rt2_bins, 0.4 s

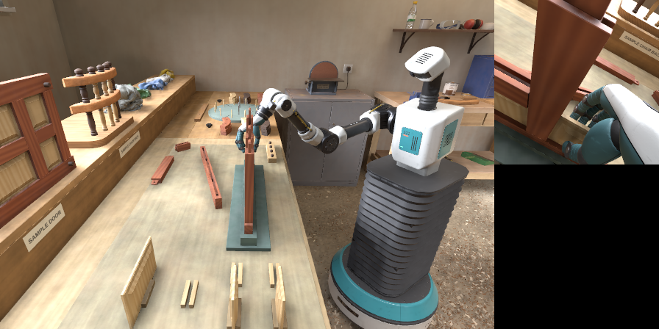R 723 -305 156, 10 23 -97, 87 -50 -3, 28, tips 15 25 124, 21 68 125, 4 68 126, -13 68 122, -28 65 109. Base. Camera 1279 566 598, -48 -76 -44, -85 53 1

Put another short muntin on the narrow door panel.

0 126 125 146 128 128 128 183 128 129 128 128 127 128 128 127 128 129 127 128 128 130 128 128 128 128
